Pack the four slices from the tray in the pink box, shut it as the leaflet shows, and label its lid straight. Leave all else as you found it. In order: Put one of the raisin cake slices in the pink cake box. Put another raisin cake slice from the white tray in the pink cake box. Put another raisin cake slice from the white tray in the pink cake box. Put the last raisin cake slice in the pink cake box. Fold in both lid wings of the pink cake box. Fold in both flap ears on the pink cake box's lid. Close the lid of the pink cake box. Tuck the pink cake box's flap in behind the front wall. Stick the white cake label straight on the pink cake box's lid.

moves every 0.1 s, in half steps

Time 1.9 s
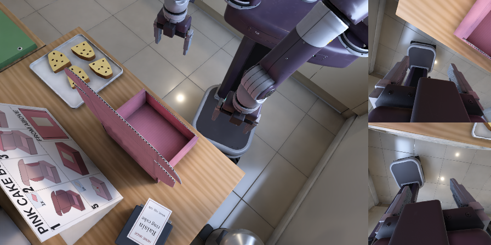C566 R505659393499600500408499539094e520534400 L553663325499600500408500539094e590552347

R502498501 L502498501
B500497504
B501489516
B503478531
B505467546
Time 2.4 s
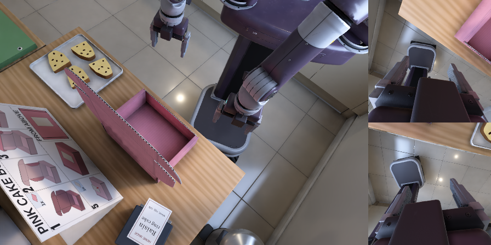C566 R502658388499600500406499533094e516534397 L553663323499600500406499533094e589552348

R495502502 L495500502 B507459557
B508454565
B509451570
B509450571
B509453567
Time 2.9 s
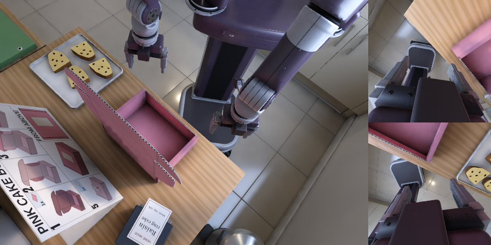C566 R486659369500600500401500511094e498534380 L550663318500600500401500512094e581552349

B508458560
B506465550
B504475536
B502486520
hold
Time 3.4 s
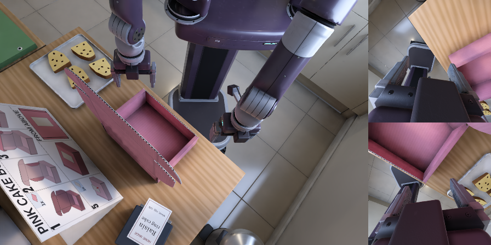C566 R478659353500600500400500495094e489533366 L550663312500600500400500495094e575552349

hold
hold
hold
hold
R486500511500510500500
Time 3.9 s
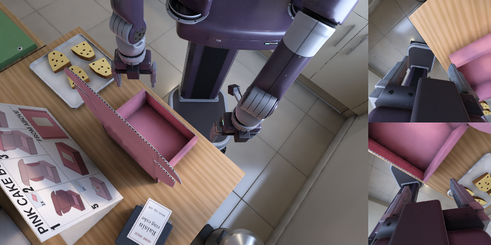C566 R478659353500600500400500496094e489534366 L550663313500600500400500495094e575552349

R474498523500524500500
R459496532500536500500
R447498540500542500500
R440500545500548500500
R437500546502552501500
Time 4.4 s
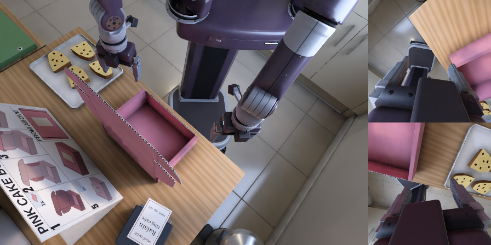C566 R465659363501600499405501533094e481534373 L551663313500600500400500495094e575552349

R435498545502552501500
R435498545502552501500
R435498547501552503500
R435498547501552503500
R435498547502552501500
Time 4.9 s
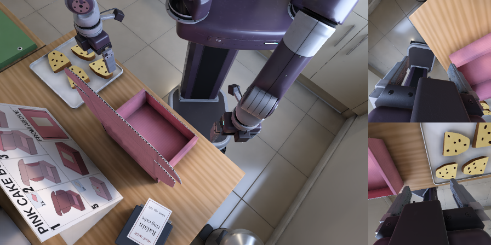C566 R447659375501600499432501573094e471536382 L551663313500600500400500495094e575552349

R435500545502552501500
R438500544502548501500
R443498542501544503500
R454498534501538503500
R467498525502528501500
